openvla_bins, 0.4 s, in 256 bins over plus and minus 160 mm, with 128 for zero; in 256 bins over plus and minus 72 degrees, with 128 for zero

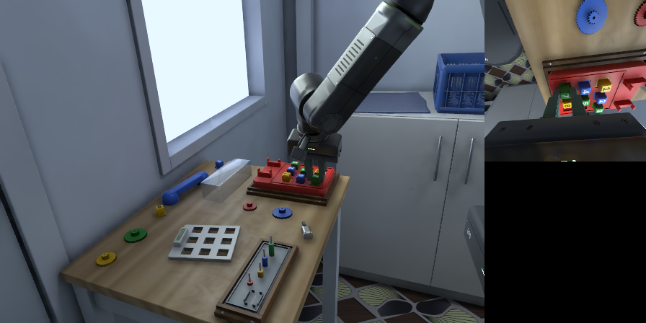R 177 34 835, 17 73 66, -90 -15 40, 18. Camera 430, -8 -92 -39

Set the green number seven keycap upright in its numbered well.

127 130 128 129 130 123 28
